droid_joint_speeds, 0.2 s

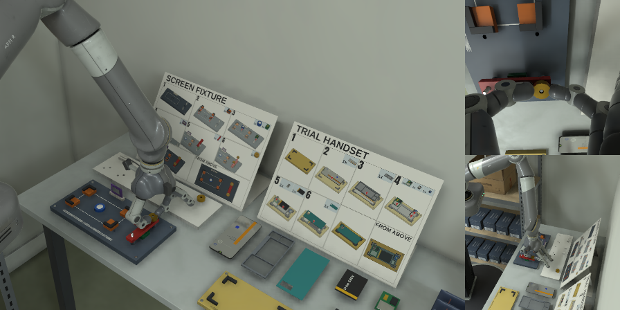R joints -7 61 -34 111 59 36 -64, 502 -179 46, 0 0 -100, 93 -37 0, 19, tips 0 -23 157, 30 114 166, 0 18 159, -30 115 164. Torso joints 906. Base. Camera -378 -623 964, 79 21 -58, 31 -95 8

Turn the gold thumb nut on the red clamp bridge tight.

[-0.27, 0.19, -0.35, 0.00, 0.26, 0.36, 1.51, 0.98, 0.000, 0.005, 0.000, 0.000, -0.008, 0.006, 0.000, -0.007, 0.004, 0.000, -0.024, 0.017, -0.001, 0.000, 0.000, 0.00]
